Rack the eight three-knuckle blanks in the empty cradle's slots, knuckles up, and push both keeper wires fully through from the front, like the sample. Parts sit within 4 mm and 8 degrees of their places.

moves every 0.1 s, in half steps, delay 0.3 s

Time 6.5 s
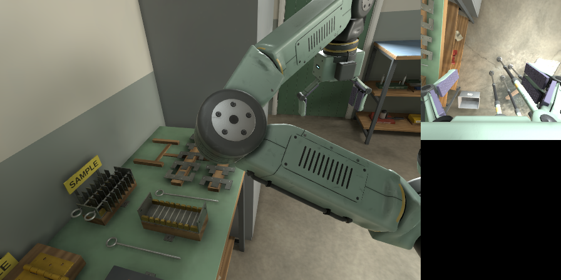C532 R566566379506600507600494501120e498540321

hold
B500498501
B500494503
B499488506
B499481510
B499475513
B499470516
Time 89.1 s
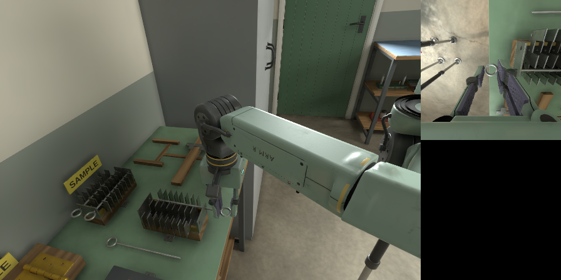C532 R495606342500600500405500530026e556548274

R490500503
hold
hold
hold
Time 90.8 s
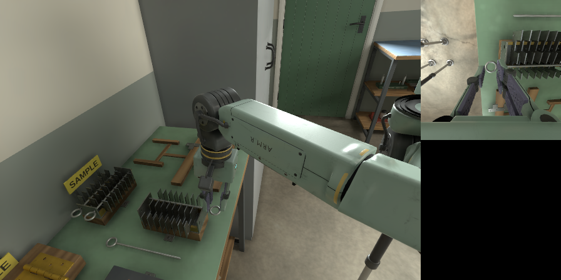C532 R491603343489599502405488530021e555546275

R504518498502500508500
R496514500
R489508506
R485504510
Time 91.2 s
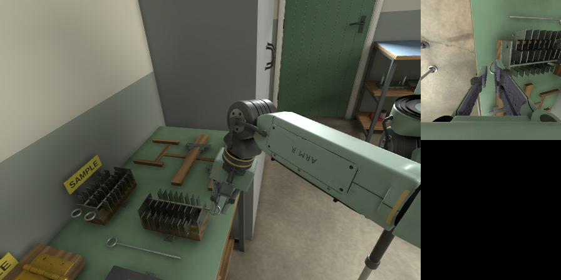C532 R493605343471596505409471530014e565550268

R482504510
R485502506
R491504505
R496502502
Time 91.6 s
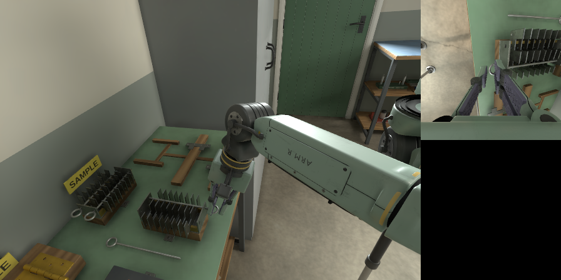C532 R491606344470595505409470530014e564550268

R500500500
R502490499
R504476500
R504460500
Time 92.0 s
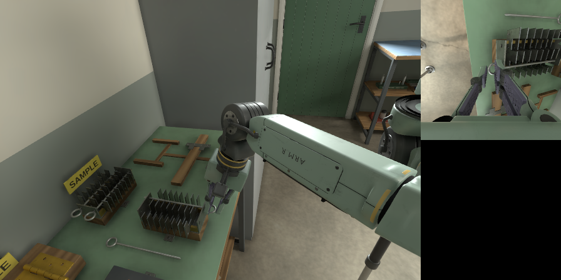C532 R490606344470595505409470530014e562550269

R500448500
R498450501
R496464502
R496478500
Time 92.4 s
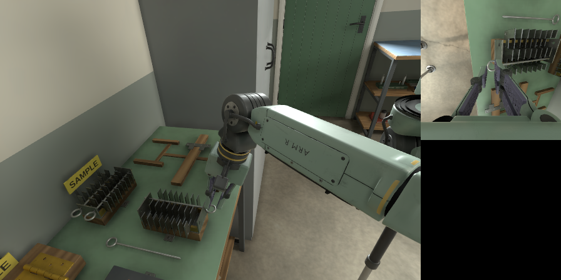C532 R490600344471595505409470530014e563548269

hold
hold
hold
B504498500
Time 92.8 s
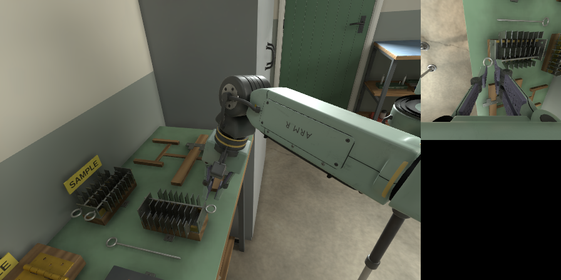C532 R490594344471595505409471530014e563545271

B514491500
B528482500
B539474500
B543472500
B539474500
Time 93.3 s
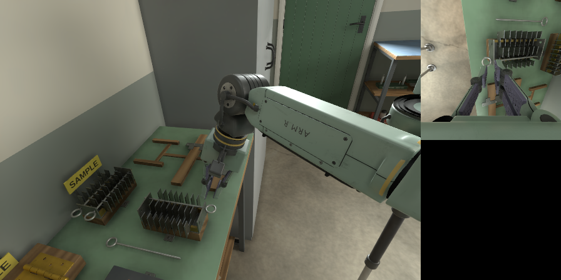C532 R488593346470595505409470530014e562545272

B529481500
B514491500
hold
hold
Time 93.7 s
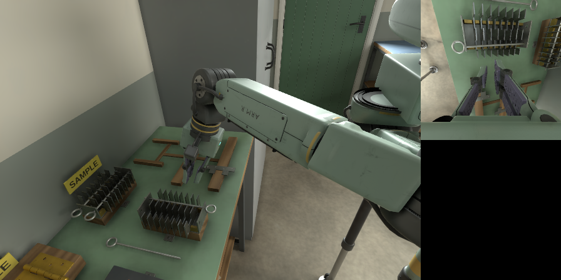C532 R475594361471596505409471530014e549545287

R502498499
hold
hold
hold
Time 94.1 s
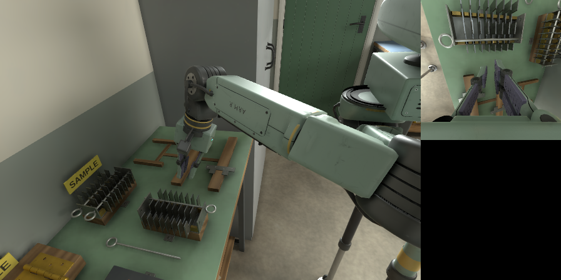C532 R473593364471595505409471530014e547545290

R494500497500510500500
R487500493499522498503
R474500487498542496500
R465500483497560495505
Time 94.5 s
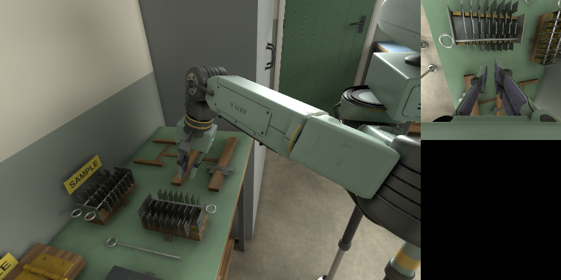C532 R473594364471595505409471530014e547545290

R456502478496576493500
R455502477496580493500
R453502473494582494500
R452502474494586497505
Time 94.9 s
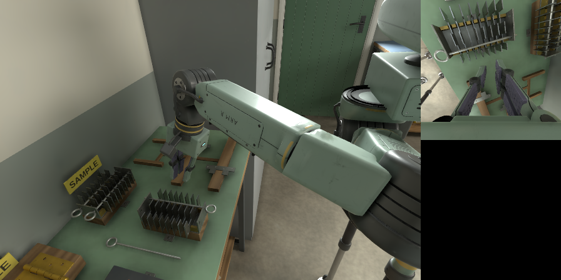C532 R468593362475596512420473554019e544551289

R453504476492584498500
R453504473490584499504
R453504473491584500500
R452504474492584502503e458488539
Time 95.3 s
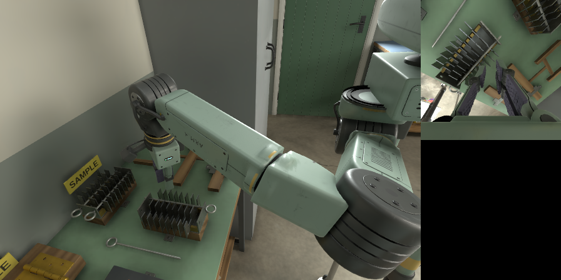C532 R459594356489598519462478590023e535558292

R452506474490586503500e459484541
R453506473490584503500e462478544
R453508473491584505500e463488541
R452508471492582507505
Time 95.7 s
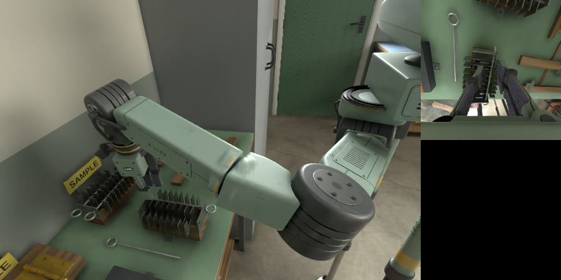C532 R449595351501599517519483597029e525559300

R452508474495582507500
R451508472495584507504
R449510473493586508500
R449512473494584510500
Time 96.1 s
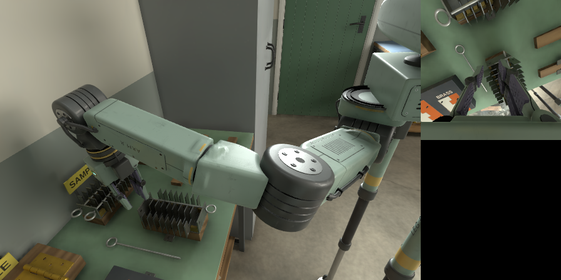C532 R439596346506599509570489570033e517557308

R453514476496580509500
R454518475498578508503
R464530481499562507500
R474546487498542505500
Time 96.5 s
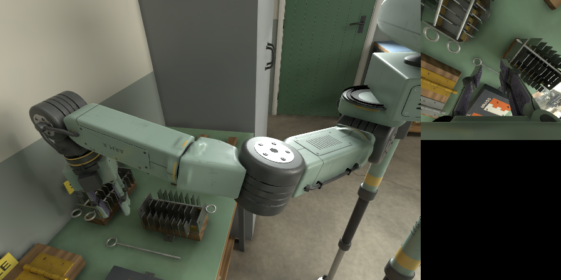C532 R429598340505600502598495520037e511558316

R484560493500524504500
R495562498
R500550500
R501532502
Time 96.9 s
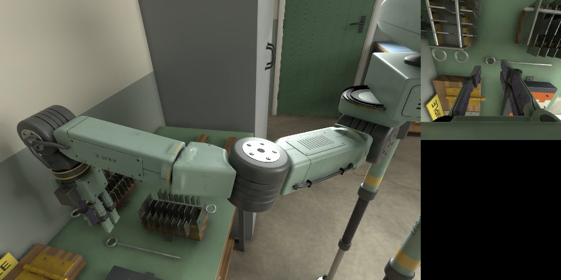C532 R422603336501600500598499479040e508561319

R500514500
hold
R500500500
hold
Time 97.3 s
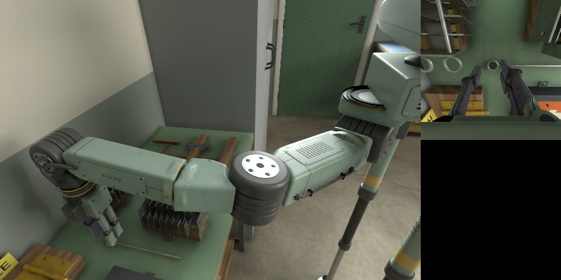C532 R421614336500600500596500472040e509566317

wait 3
R502502499
R502506499
R504512498500502500500
R504516498
R504520498
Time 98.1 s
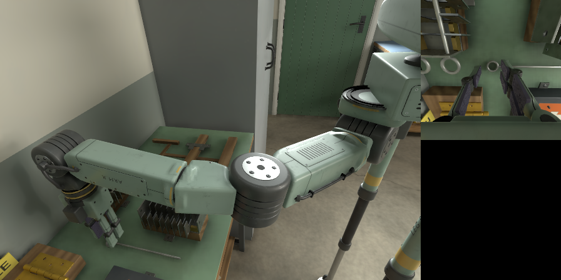C532 R421615336500600500596500472040e509567316

R502520499
R500516500
R500510500
hold
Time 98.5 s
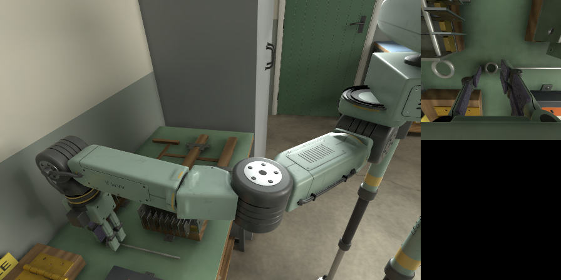C532 R422619335500600500596500471040e509568315

R500506500500500500474
hold
hold
hold
hold
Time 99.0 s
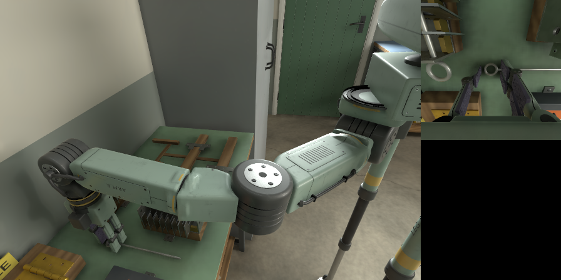C532 R422620335500600500596500471038e509569315

hold
hold
hold
R498496501
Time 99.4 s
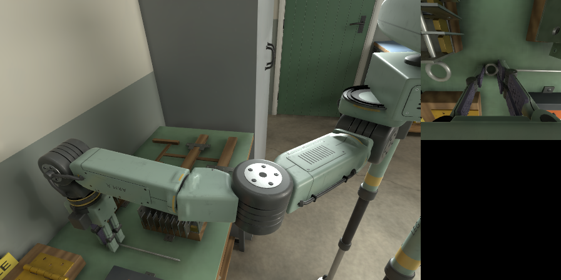C532 R422620335500600500596500471027e509569315

R498484501
R500454500
R500426500
R500408500
R501412502
R501430502
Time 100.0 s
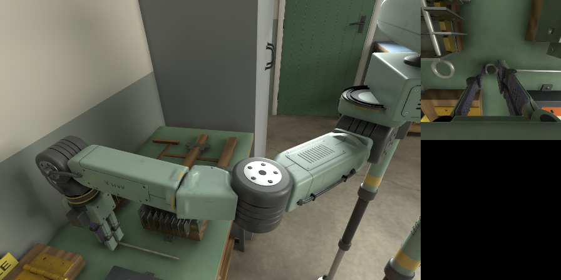C532 R422617335500600500596500471026e509567315

R500452500
R500478500
hold
hold
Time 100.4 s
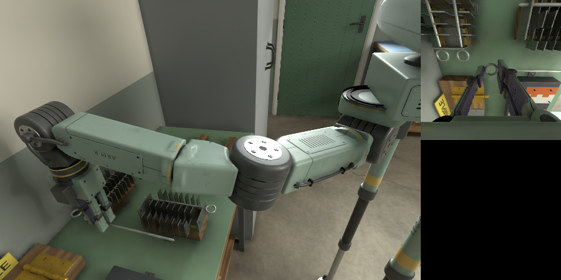C532 R422599335500600500596500471026e509558319

hold
B495500500
B483500500
B469501500
R504494498 B462501500
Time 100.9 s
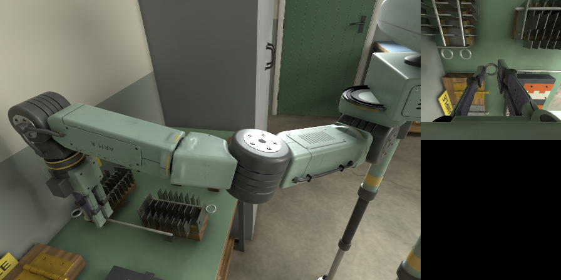C532 R422596336500600500596500471026e508557320

B467500500
B481500500
hold
R498504501499500498500
